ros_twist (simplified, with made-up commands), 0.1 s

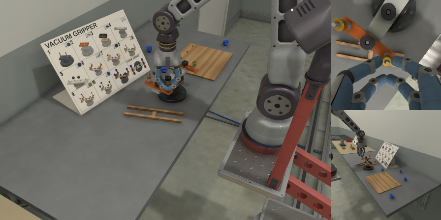R 670 46 140, 0 0 -100, -87 -50 0, 12, tips 19 -12 146, 18 16 146, -18 7 146, -18 -4 147. Base. Camera 270 809 750, 36 -67 -65, -88 -47 0

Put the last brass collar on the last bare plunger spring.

twist: {linear: {x: 0.000, y: 0.000, z: -0.008}, angular: {x: 0.00, y: 0.00, z: 0.00}}
gripper: {position: 0.000}
thumb: {thumb_x: 0.000, thumb_y: 0.000, thumb_z: 0.000}
index: {index_x: 0.000, index_y: 0.000, index_z: 0.000}
middle: {middle_x: 0.000, middle_y: 0.000, middle_z: 0.000}
ring: {ring_x: 0.000, ring_y: 0.000, ring_z: 0.000}
cmd_vel: {linear: {x: 0.000, y: 0.000}, angular: {z: 0.00}}
